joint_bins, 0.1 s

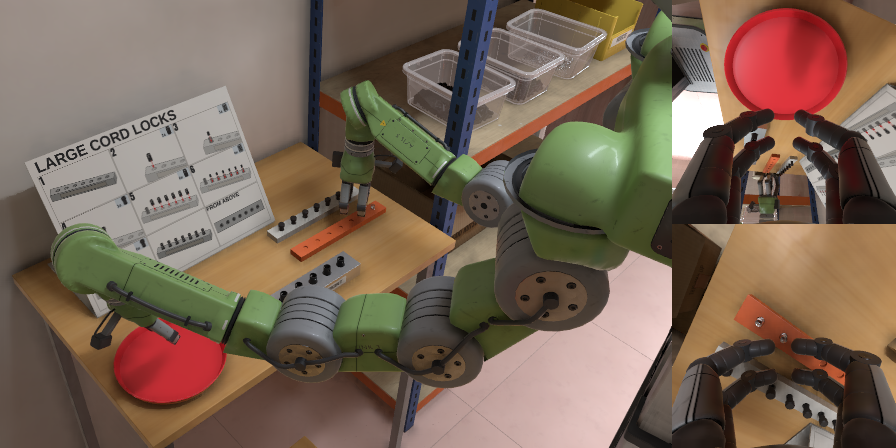R joints 2 17 32 60 126 140 7, 583 -214 31, 0 0 -100, -45 89 0, 15, tips 18 -16 130, 18 15 130, -18 15 130, -18 -15 130. L joints 23 34 27 47 144 152 -73, 607 302 105, 3 -45 -89, 100 7 0, 21, tips 18 19 146, 18 -19 146, -18 -18 146, -18 19 147. Torso joints 675. Base. Camera -24 780 943, 42 -64 -64, -81 -58 4

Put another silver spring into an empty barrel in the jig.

128 128 126 128 130 125 130 31 128 128 128 128 128 128 128 128 128 128 128 128 128 128 128 128 128 128 128 44 128 128 128 128 128 128 128 128 128 128 128 128 128 128 128 128
